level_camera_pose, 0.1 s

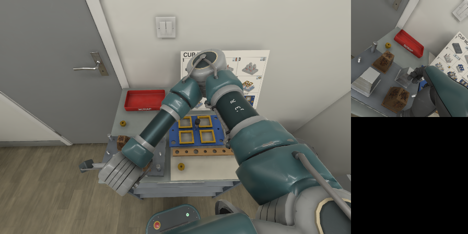R -130 533 191, 0 100 0, 4 0 100, 74, tips 15 2 125, 24 92 125, 6 92 125, -10 41 66, -22 39 60. Base. Head -16 55. Camera 649, 0 82 57, 100 0 0
R467633298500600500504500600074t500500500i500500500m500500500r500500500l500500500 B500500500 E500500

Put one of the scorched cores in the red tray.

R467634297500600500504500600072t500501500i500497500m500497500
